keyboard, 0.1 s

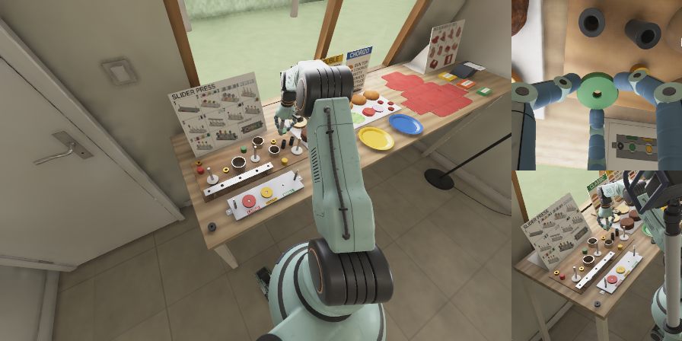R 141 602 688, 0 100 0, -99 0 -17, 41, tips 0 -27 146, 25 14 146, -26 15 146. Base. Head -30 55. Camera 670, 0 82 58, 100 0 0

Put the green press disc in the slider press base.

> a1 r10 s15 e1 x15
